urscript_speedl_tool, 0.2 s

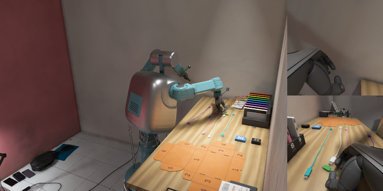R 611 785 1712, 45 79 -42, -69 0 -73, 11, tips 18 29 106, 17 66 108, 6 43 74. L 390 615 2064, 61 79 8, 13 0 -99, 10, tips 17 -29 106, 17 -65 108, 6 -43 74. Base. Camera 804, -2 34 94, 100 5 0

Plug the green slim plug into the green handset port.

speedl(in_tool([-0.012, 0.011, 0.069, -0.21, -0.01, 0.27]), a=5) # right
rq_move(227) # right
set_thumb([0.000, 0.000, 0.000]) # right
set_index([0.000, 0.000, 0.000]) # right
set_middle([0.000, 0.000, 0.000]) # right
speedl(in_tool([0.000, 0.000, 0.000, 0.00, 0.00, 0.00]), a=5) # left
rq_move(227) # left
set_thumb([0.000, 0.000, 0.000]) # left
set_index([0.000, 0.000, 0.000]) # left
set_middle([0.000, 0.000, 0.000]) # left
set_base([0.000, 0.000, 0.00])
